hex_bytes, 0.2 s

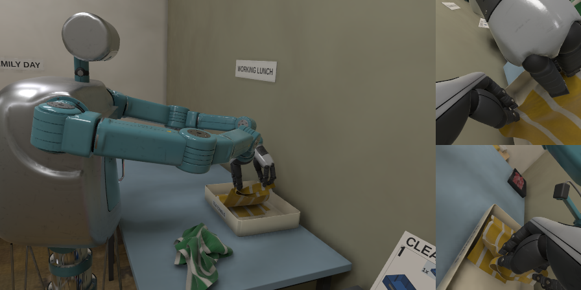R 94 423 1122, 12 99 1, -15 0 99, 0, tips 15 37 124, 22 50 125, 4 51 125. L 196 422 1165, 17 98 11, -55 0 83, 0, tips 15 -36 125, 22 -50 125, 4 -50 125. Base. Camera 551, 1 24 97, 100 -5 0

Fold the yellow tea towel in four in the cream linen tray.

7F380E7968017DC801FFF8008008008008008008008008007E281078C800800800FFF800800800800800800800800800800800800
